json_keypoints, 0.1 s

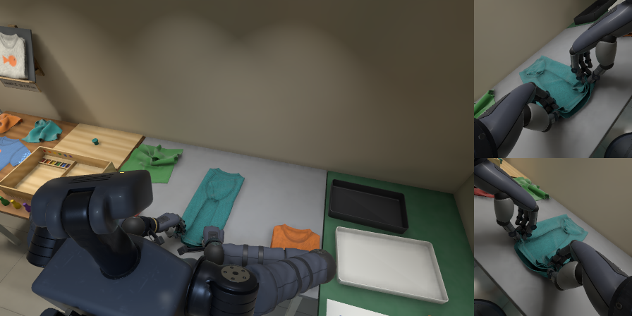R 327 -36 33, 5 20 -98, 95 30 11, 0, tips 16 44 121, 21 59 125, 4 59 124, -13 56 121, -28 58 109. L 334 81 34, 3 -20 -98, -93 36 -11, 0, tips 17 -43 122, 21 -59 125, 4 -57 124, -13 -54 121, -27 -57 109. Base. Camera -108 -300 1020, 66 20 -72, 28 -96 -2
{"right": {"points": [321.3, -60.4, 150.5, 317.6, -38.9, 32.1, 336.6, -33.0, 34.3], "thumb": [16.4, 44.1, 120.9], "index": [21.0, 58.7, 124.8], "middle": [4.3, 58.9, 124.1], "ring": [-12.6, 56.4, 121.3], "little": [-27.8, 58.1, 109.5]}, "left": {"points": [330.6, 105.4, 151.7, 325.2, 84.9, 33.2, 343.7, 77.6, 35.3], "thumb": [16.5, -42.9, 121.9], "index": [21.1, -58.8, 125.0], "middle": [3.6, -57.1, 124.3], "ring": [-13.0, -54.5, 121.4], "little": [-27.3, -56.7, 109.1]}, "base": [0.0, 0.0, 0.000]}

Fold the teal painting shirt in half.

{"right": {"points": [334.3, -61.2, 169.6, 328.3, -40.2, 51.2, 347.3, -34.3, 52.9], "thumb": [17.3, 54.3, 116.8], "index": [20.0, 47.7, 121.8], "middle": [4.3, 56.1, 123.0], "ring": [-12.6, 55.6, 121.3], "little": [-27.8, 57.2, 109.5]}, "left": {"points": [344.6, 104.5, 169.6, 337.0, 83.4, 51.3, 355.5, 76.1, 53.0], "thumb": [15.5, -44.9, 121.9], "index": [21.1, -53.8, 123.9], "middle": [3.7, -56.0, 124.2], "ring": [-13.0, -54.2, 121.3], "little": [-27.3, -54.7, 109.0]}}
